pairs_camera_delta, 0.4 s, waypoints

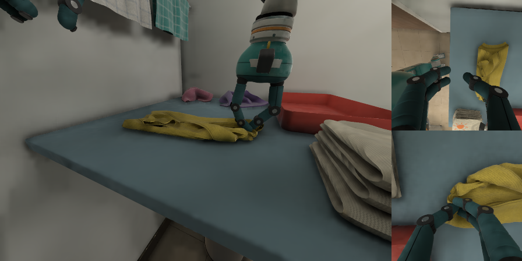R 116 -13 282, -4 91 41, -94 -18 30, 0, tips 0 -4 145, 12 1 145, -12 7 146. L -178 -143 153, 0 92 40, 41 -36 84, 23, tips 0 21 146, 12 -19 147, -12 -19 147. Base. Head 17 23. Camera 122, 0 -92 -39

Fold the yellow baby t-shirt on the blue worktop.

R: position x=+4 y=+1 z=-1 grip=+27 thumb thumb_x=+0 thumb_y=-19 thumb_z=+1 index index_x=+0 index_y=+23 index_z=+1 middle middle_x=+0 middle_y=+16 middle_z=+1 | L: position x=+0 y=+0 z=+0 grip=+1 thumb thumb_x=+0 thumb_y=+0 thumb_z=+0 index index_x=+0 index_y=+0 index_z=+0 middle middle_x=+0 middle_y=+0 middle_z=+0
